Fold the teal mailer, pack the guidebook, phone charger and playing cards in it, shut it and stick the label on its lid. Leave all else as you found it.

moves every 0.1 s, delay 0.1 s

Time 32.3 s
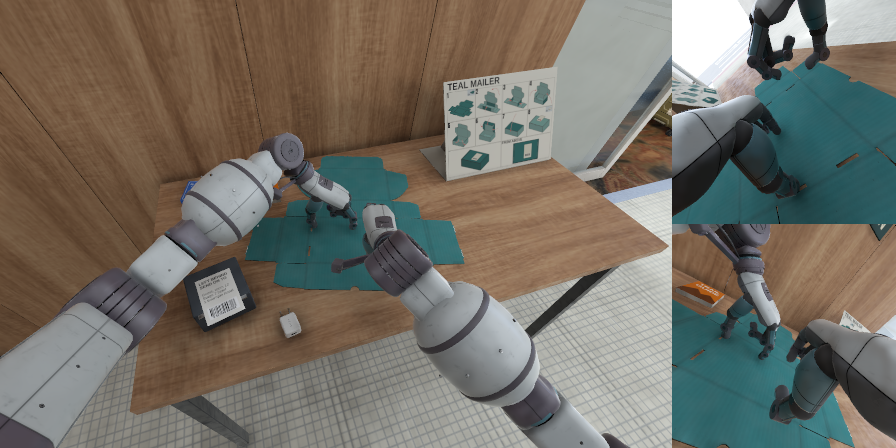C549 R522647365502595532505468594030t524524634i524593635m508555592e599645249 L497661390502600501400502507059t519495653i519385654m508445591e411617304 E502548

R501510521491500501500
R502511521491500500500
R501510522494500500500
R501511522497500500500
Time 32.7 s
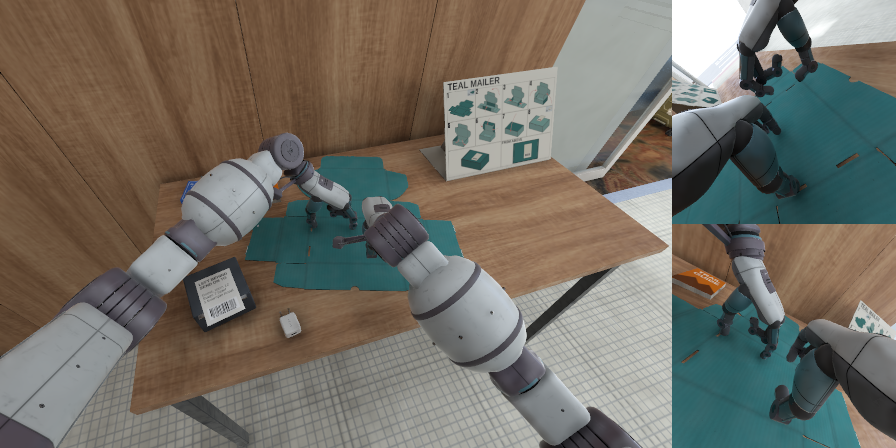C549 R522650372501598520505480598030t524524634i524593635m508555592e595643257 L497661390502600501400502508059t519495653i519386654m508445591e411617304 E502548

R501513520
R502514518e499497507
R501513514
R501511511
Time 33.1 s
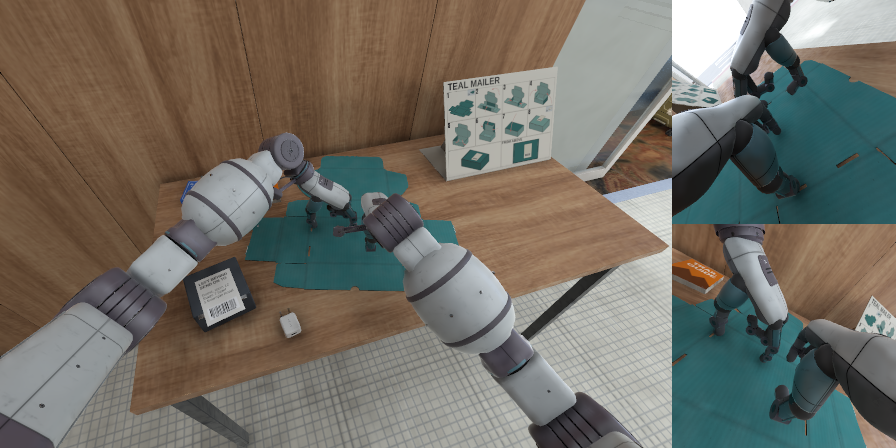C549 R523655379502598517505483598030t524524634i524593635m508555592e593642262 L497661390502600501400502508059t519495653i519385654m508445591e411617304 E502548

R500508506
R500503502
R500497498
R500492493
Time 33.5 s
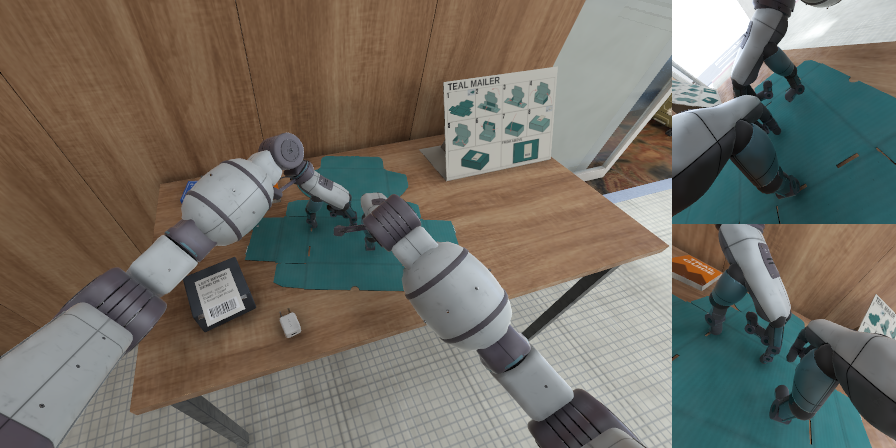C549 R523657382501598518505482598030t524524634i524593635m508555592e593642262 L497661390502600501400502508059t519495653i519385654m508445591e411617304 E502548

R500489488
R500488484
R500489481502500500500 L499520496
R499491479505500500500 L499519497498502505500
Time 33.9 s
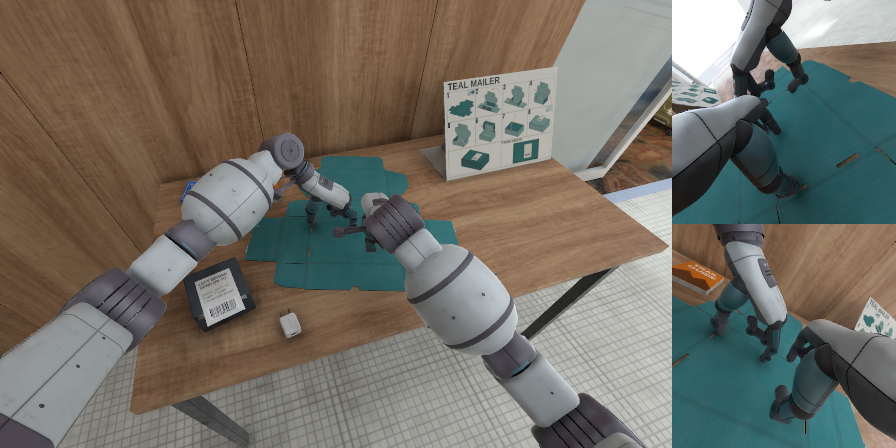C549 R523653377501598518505482598030t524524634i524593635m508555592e594642260 L497661390502600501400502508059t519495653i519385654m508445591e411617304 E502548

R500496477507500500500 L499518497
R499498477508500499500e511506475 L499517497499501504500
R499501478507500499500e511505476 L499516497499501503500
R499504479504500500500e508504479 L499515498
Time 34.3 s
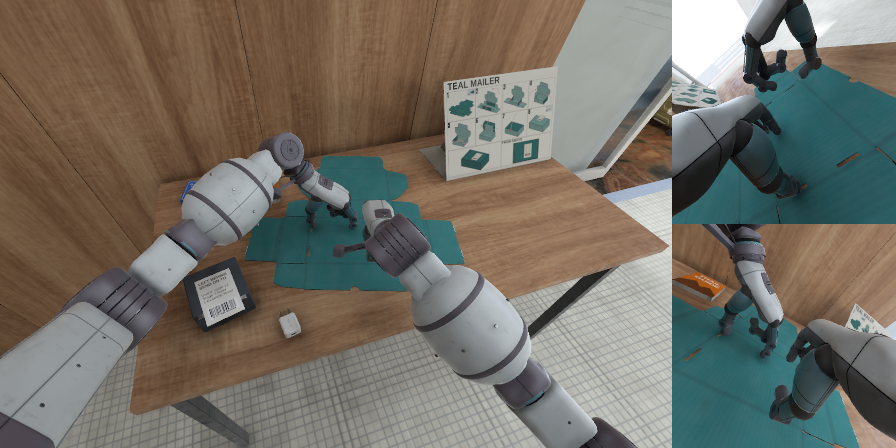C549 R522649367502596527505473596030t524524634i524593635m508555592e597645251 L497661390502600501400502508059t519495653i519386654m508445591e410617304 E502548

R499504487
R500503496500500500500
hold
hold
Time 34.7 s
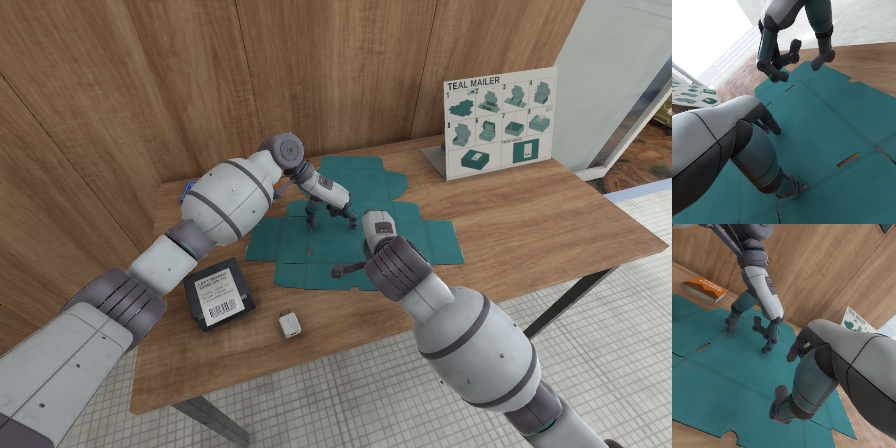C549 R522649361502595531505469595030t524524634i524593635m508555592e599646246 L497661390502600501400502508059t520495653i519386654m508445591e411617304 E502548

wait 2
Ri505492504
Ri506491504
Ri506484494
Ri503483493
